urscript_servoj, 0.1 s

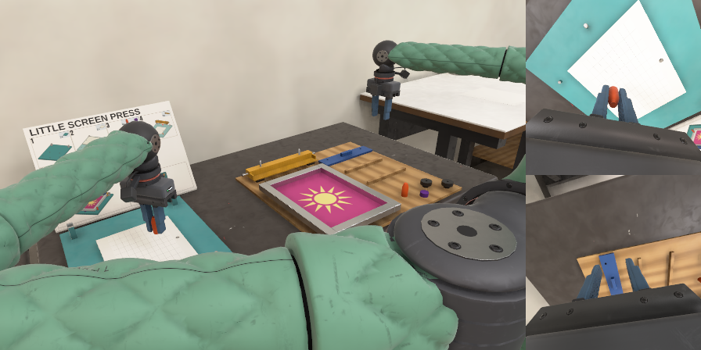R joints 95 53 -91 83 92 -92 -65, 884 -441 890, 0 0 -100, -100 -8 0, 44. L joints 93 71 -94 115 90 -88 -4, 679 425 841, 1 0 -100, 74 67 1, 17. Torso joints 505. Base. Camera -90 522 1322, 80 -40 -45, -46 -88 -5
servoj([1.6517, 0.9317, -1.5970, 1.4462, 1.6093, -1.6040, -1.1349]) # right
rq_move(154) # right
servoj([1.6237, 1.2381, -1.6319, 1.9998, 1.5695, -1.5443, -0.0718]) # left
rq_move(216) # left
set_torso([0.505])
set_base([0.000, 0.000, 0.0000])

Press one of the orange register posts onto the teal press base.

servoj([1.6510, 0.9311, -1.5975, 1.4449, 1.6089, -1.6037, -1.1354]) # right
servoj([1.6126, 1.3328, -1.6188, 2.0246, 1.5654, -1.5541, -0.1406]) # left
rq_move(255) # left
set_base([0.000, 0.000, 0.0002])
